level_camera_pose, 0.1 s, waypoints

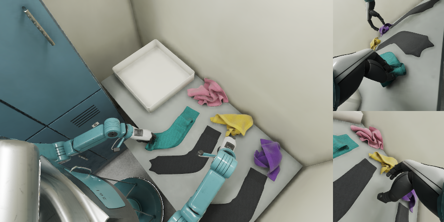R 191 841 201, 0 100 0, 58 0 82, 60, tips 15 9 124, 21 84 125, 4 84 125. L -149 921 271, 17 98 1, -98 17 -3, 2, tips 15 -35 126, 22 -51 126, 4 -52 126. Base. Camera 1744, -6 90 43, 100 7 0
R548710300500600500558500582060t500500500i500500500m500500500 L463730318517598501402517497002t500500500i500500500m500500500 B500500500

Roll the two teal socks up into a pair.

R548710300500600500557500582059m500501500 L463731318517599500401517497000t504465485i497522490m501511494
